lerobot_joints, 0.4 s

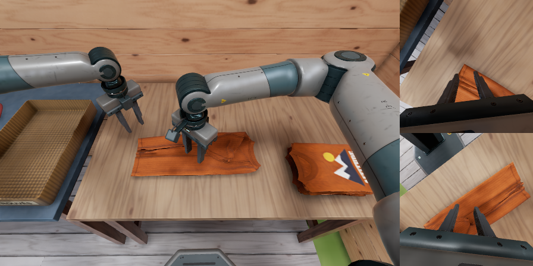R joints 84 17 -93 118 -99 88 -35, 464 9 916, 3 1 -100, 68 73 3, 44. L joints 91 45 -101 106 85 -77 -74, 602 235 911, 5 -3 -100, 70 -72 5, 44. Torso joints 719. Base. Camera 132 -1 1438, 63 -2 -78, -2 -100 0
{"right_j1.pos": 84.0, "right_j2.pos": 16.6, "right_j3.pos": -92.9, "right_j4.pos": 117.9, "right_j5.pos": -99.2, "right_j6.pos": 88.3, "right_j7.pos": -35.2, "right_grip.pos": 35, "left_j1.pos": 90.6, "left_j2.pos": 44.6, "left_j3.pos": -100.7, "left_j4.pos": 106.2, "left_j5.pos": 85.3, "left_j6.pos": -77.2, "left_j7.pos": -73.6, "left_grip.pos": 34, "t1.pos": 719.2, "forward.pos": 0.0, "left.pos": 0.0, "turn_left.pos": 0.0}

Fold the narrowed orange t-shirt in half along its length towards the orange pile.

{"right_j1.pos": 83.9, "right_j2.pos": 8.8, "right_j3.pos": -93.7, "right_j4.pos": 111.2, "right_j5.pos": -98.1, "right_j6.pos": 87.6, "right_j7.pos": -52.0, "right_grip.pos": 35, "left_j1.pos": 90.1, "left_j2.pos": 42.8, "left_j3.pos": -101.0, "left_j4.pos": 102.6, "left_j5.pos": 87.2, "left_j6.pos": -78.7, "left_j7.pos": -94.0, "left_grip.pos": 37, "t1.pos": 719.2, "forward.pos": 0.0, "left.pos": 0.0, "turn_left.pos": 0.0}
